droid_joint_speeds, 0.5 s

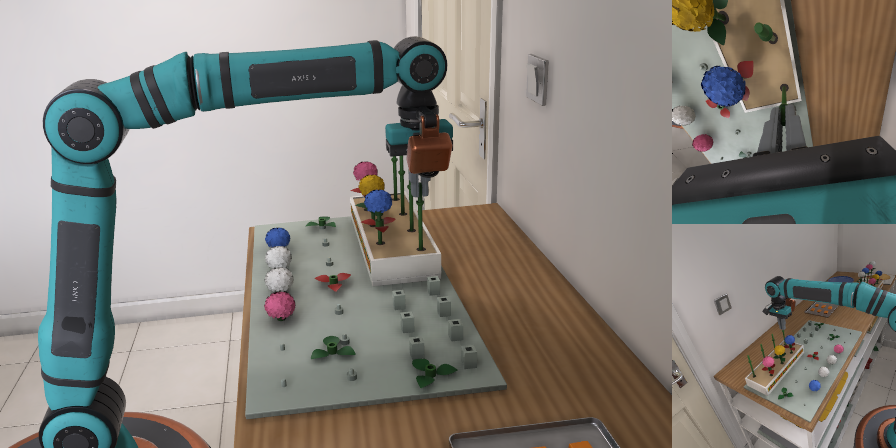R joints -6 8 82 0 90 92, 735 66 180, 0 0 -100, 100 6 0, 7. Camera 572 -1054 595, 1 92 -39, 100 -3 -7

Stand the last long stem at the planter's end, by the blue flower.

[0.00, 0.00, 0.00, 0.00, 0.00, 0.00, 0.73]
